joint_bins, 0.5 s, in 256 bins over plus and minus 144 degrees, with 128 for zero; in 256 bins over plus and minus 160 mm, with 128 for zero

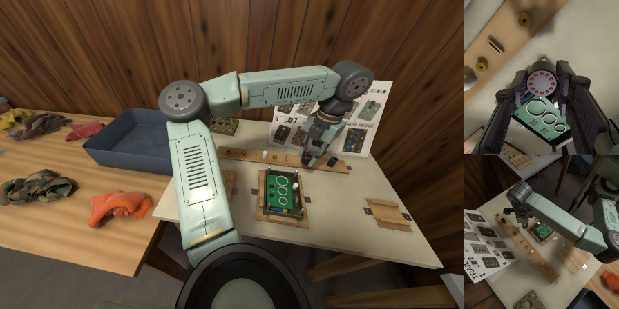R joints -33 111 78 107 66 94 -33, 635 -191 113, 1 0 -100, -70 -71 0, 34. Torso joints 619. Base. Camera 236 12 490, 69 10 -71, 15 -99 0

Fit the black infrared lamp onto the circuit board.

115 125 125 143 128 126 92 52 128 128 128 128
